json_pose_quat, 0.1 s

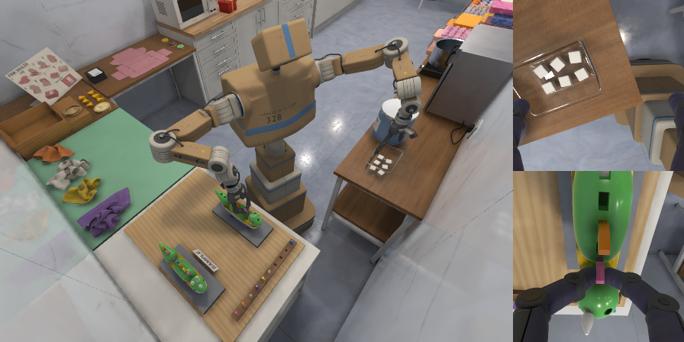R 335 -362 965, 23 11 -97, -35 94 2, 1, tips 0 -8 145, 0 10 146. L 431 358 1042, 0 0 -100, 0 -100 0, 126, tips 0 75 146, 0 -74 147. Base. Camera 851 -525 1915, -56 26 -79, 49 87 -7
{"right": {"position": [0.335, -0.362, 0.965], "rotation": [0.123, -0.177, 0.976, 0.033], "gripper": 0.001, "thumb": [0.000, -0.008, 0.145], "index": [0.000, 0.010, 0.146]}, "left": {"position": [0.431, 0.358, 1.042], "rotation": [0.000, 1.000, 0.000, -0.001], "gripper": 0.126, "thumb": [0.000, 0.075, 0.146], "index": [0.000, -0.074, 0.147]}, "base": [0.000, 0.000, 0.000]}

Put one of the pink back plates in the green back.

{"right": {"position": [0.334, -0.362, 0.959], "gripper": 0.000, "thumb": [0.000, 0.006, 0.138], "index": [0.000, -0.012, 0.134]}, "left": {"rotation": [0.000, 1.000, 0.000, 0.000]}}
